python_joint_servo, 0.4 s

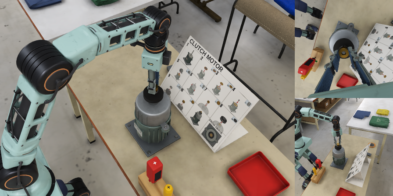R joints 9 23 22 85 -9 74 -117, 537 61 316, 0 0 -100, 77 64 0, 29. Torso joints 306. Base. Camera 141 -516 1130, 33 52 -79, 84 -54 0
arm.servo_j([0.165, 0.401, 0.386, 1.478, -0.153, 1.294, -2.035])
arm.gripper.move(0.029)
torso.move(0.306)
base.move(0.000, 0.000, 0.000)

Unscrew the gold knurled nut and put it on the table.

arm.servo_j([0.241, 0.419, 0.494, 1.471, -0.200, 1.305, -2.595])
arm.gripper.move(0.019)
